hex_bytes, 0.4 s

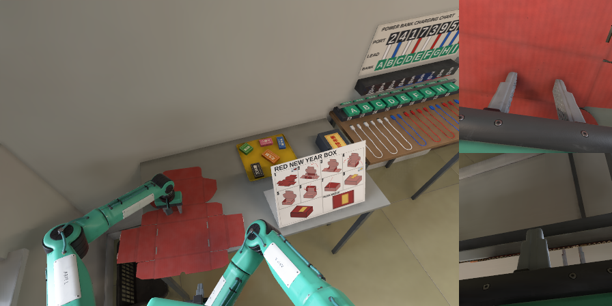R -172 1088 201, -10 58 81, -99 0 -13, 0. L -314 1057 513, 1 100 -8, -99 0 -13, 50. Base. Camera 1872, -4 78 62, 100 5 0

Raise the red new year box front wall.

7527BF970800800800FFF8008008008008008008AE800800800
